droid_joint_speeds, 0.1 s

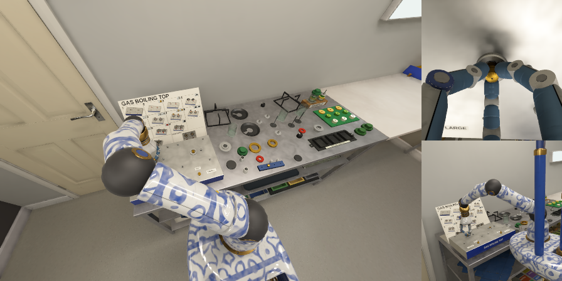R joints -68 50 -52 89 44 63 123, 485 295 956, 0 1 -100, -47 -88 0, 9, tips 0 -12 147, 11 6 146, -11 6 146. Torso joints 576. Base. Camera 14 128 1595, 61 -19 -77, -31 -95 0

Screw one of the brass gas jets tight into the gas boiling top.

[-0.22, 0.25, -0.45, 0.00, 0.42, 0.22, 1.57, 1.00, 0.000, 0.000, 0.000, 0.009, -0.012, -0.002, 0.000, 0.000, 0.000, -0.001, 0.000, 0.000, 0.00]
